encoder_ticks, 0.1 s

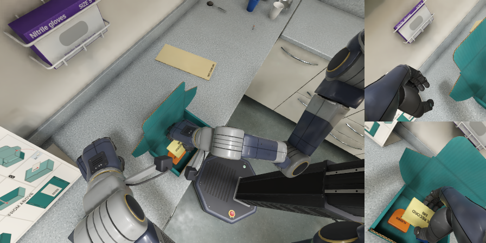R joints -86 43 49 94 -58 -89 33, 428 75 135, 0 0 -100, 98 -22 0, 50, tips 16 13 124, 21 79 125, 3 78 125, -12 78 121, -28 74 109. L joints 45 57 -45 97 57 -84 -6, 560 212 254, 15 -9 -98, -85 49 -17, 27, tips 15 -26 124, 21 -68 125, 4 -68 125, -13 -69 122, -27 -71 109. Torso joints 670. Base. Camera 387 232 694, 11 -39 -91, -91 -40 6
1069,2537,2610,3116,1383,1034,2418,50,16,13,124,21,79,125,3,78,125,-12,78,121,-28,74,109,2565,2692,1541,3149,2693,1090,1978,27,15,-26,124,21,-68,125,4,-68,125,-13,-69,122,-27,-71,109,670,0,0,2048

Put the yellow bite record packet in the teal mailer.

1067,2525,2611,3072,1392,1064,2467,35,14,31,122,21,68,124,3,72,124,-12,75,121,-28,74,109,2564,2692,1541,3149,2693,1089,1978,27,15,-26,124,21,-67,125,4,-68,125,-13,-69,122,-27,-71,109,669,0,0,2048
